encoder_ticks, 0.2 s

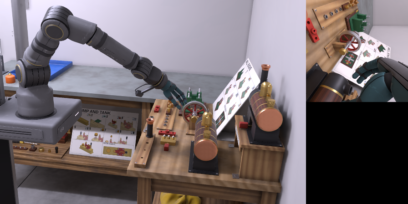R joints 43 38 54 106 24 5 -122, 600 77 181, 66 -18 -73, 26 97 -1, 44, tips 12 11 105, 20 68 105, 5 67 105. Torso joints 584. Base. Camera 654 -1158 636, -12 93 -34, 99 14 4
2542,2479,2668,3252,2320,2104,663,44,12,11,105,20,68,105,5,67,105,584,0,0,2048

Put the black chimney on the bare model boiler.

2675,2495,2814,3458,2299,1953,653,45,13,11,105,20,68,105,5,67,105,584,0,0,2048
